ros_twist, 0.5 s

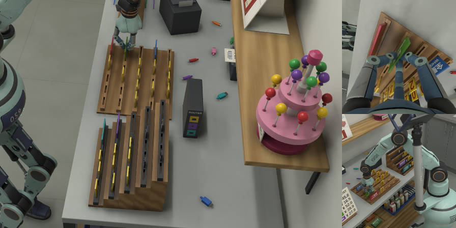R 299 411 882, 0 1 -100, 96 29 0, 4, tips 0 -13 147, 8 5 147, -7 5 148. Base. Camera 804 -989 2132, -14 67 -73, 94 32 11

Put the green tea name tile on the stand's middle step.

twist: {linear: {x: 0.012, y: -0.028, z: 0.093}, angular: {x: 0.00, y: 0.00, z: 0.00}}
gripper: {position: 0.033}
thumb: {thumb_x: 0.000, thumb_y: 0.047, thumb_z: -0.033}
index: {index_x: -0.054, index_y: -0.031, index_z: -0.054}
middle: {middle_x: 0.050, middle_y: -0.028, middle_z: -0.055}
cmd_vel: {linear: {x: 0.000, y: 0.000}, angular: {z: 0.000}}
